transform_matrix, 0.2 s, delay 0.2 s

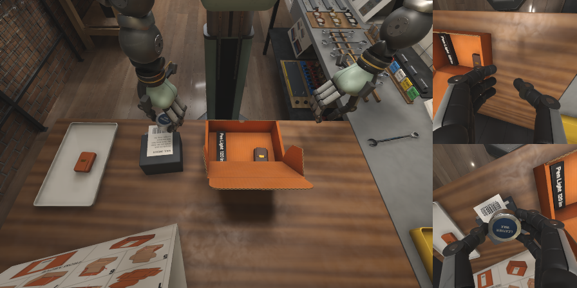R 461 -236 154, 1 -1 -100, 35 94 0, 50, tips 0 -35 145, 23 26 146, 0 33 146, -23 23 147. L 475 216 174, 12 -25 -96, 9 97 -24, 29, tips 0 24 145, 23 -23 146, 0 -23 146, -23 -23 147. Base. Camera 823 -118 612, -52 4 -86, 6 100 2
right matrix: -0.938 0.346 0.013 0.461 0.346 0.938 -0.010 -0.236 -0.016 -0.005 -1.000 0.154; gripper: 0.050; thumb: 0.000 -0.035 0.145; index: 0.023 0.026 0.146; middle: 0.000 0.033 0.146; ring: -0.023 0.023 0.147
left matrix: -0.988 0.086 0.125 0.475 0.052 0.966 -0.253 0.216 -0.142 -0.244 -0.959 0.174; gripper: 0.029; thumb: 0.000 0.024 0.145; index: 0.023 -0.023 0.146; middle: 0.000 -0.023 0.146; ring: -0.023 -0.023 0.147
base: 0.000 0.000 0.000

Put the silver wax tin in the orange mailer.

right matrix: -0.995 0.103 0.006 0.448 0.103 0.995 -0.001 -0.108 -0.006 0.000 -1.000 0.151; gripper: 0.036; thumb: 0.000 -0.022 0.142; index: 0.023 0.018 0.144; middle: 0.000 0.027 0.145; ring: -0.023 0.015 0.145
left matrix: -0.988 0.086 0.125 0.475 0.052 0.966 -0.255 0.216 -0.142 -0.245 -0.959 0.174; index: 0.023 -0.022 0.146; middle: 0.000 -0.022 0.146; ring: -0.023 -0.022 0.147
